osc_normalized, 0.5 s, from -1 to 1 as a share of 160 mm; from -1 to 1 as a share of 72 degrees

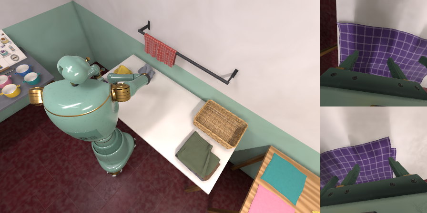R 363 -118 49, -1 2 -100, -71 -70 -1, 83. L 473 28 47, 2 -2 -100, -71 -71 0, 83. Base. Camera -544 -381 1288, 50 -10 -86, -9 -99 6

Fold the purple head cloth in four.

[0.100, 0.007, 0.063, 0.046, 0.040, -0.001, -0.52, -0.288, 0.207, 0.068, -0.038, -0.043, -0.001, -0.56, 0.000, 0.000, 0.000]
